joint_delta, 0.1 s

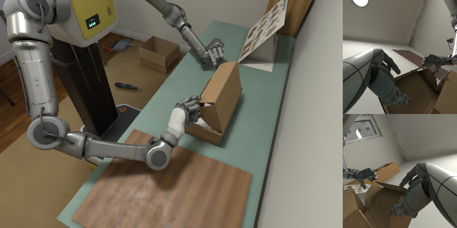R joints 28 43 -48 76 -1 60 31, 634 -139 960, 44 86 -27, -24 39 89, 31, tips 14 22 134, 16 90 135, 7 47 77, -11 44 69. L joints 23 42 -44 84 -3 50 28, 621 121 961, 52 -81 -27, 20 42 -88, 36, tips 13 -14 134, 16 -86 135, 7 -47 80, -11 -44 71. Torso joints 752. Base. Camera 771 -633 1525, -29 58 -76, 90 44 0

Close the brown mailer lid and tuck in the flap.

R499495499489496513486496t500500500i501492500m500500499r500500500 L500494500489497514487501t500500500i500500500m500501500r500500499 B500500500
